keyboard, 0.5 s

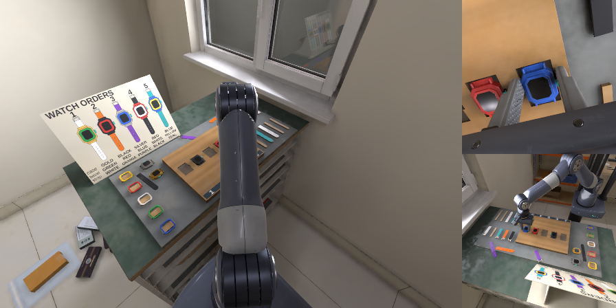R -7 627 723, -1 100 0, 69 1 72, 41. Base. Head -43 46. Camera 1530, 0 72 69, 100 0 0

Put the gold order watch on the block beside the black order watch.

> a2 r6 s1 z11
